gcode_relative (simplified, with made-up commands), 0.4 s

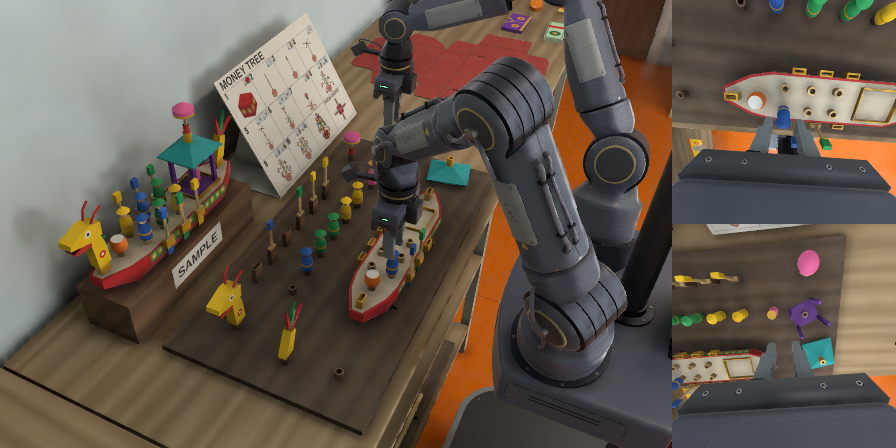R 525 -240 976, 0 0 -100, 0 -100 0, 22. L 386 79 918, -1 -1 -100, 0 -100 1, 31. Base. Camera 81 943 1746, 33 -68 -65, -90 -44 0

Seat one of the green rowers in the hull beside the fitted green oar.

T2 G91 G1 X64.6 Y-13.0 Z-3.3
